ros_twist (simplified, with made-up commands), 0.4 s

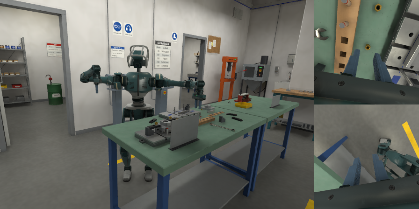R 317 -362 223, 0 0 -100, -97 -24 0, 26. L 440 538 124, 0 -2 -100, -79 -62 1, 30. Base. Camera 1966 80 502, -97 6 -23, 6 100 3

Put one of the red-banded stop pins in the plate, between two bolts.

right_twist: {linear: {x: 0.000, y: 0.000, z: 0.000}, angular: {x: 0.00, y: 0.00, z: 0.00}}
right_gripper: {position: 0.026}
left_twist: {linear: {x: 0.161, y: 0.016, z: -0.052}, angular: {x: 0.00, y: 0.00, z: 0.00}}
left_gripper: {position: 0.030}
cmd_vel: {linear: {x: 0.000, y: 0.000}, angular: {z: 0.000}}
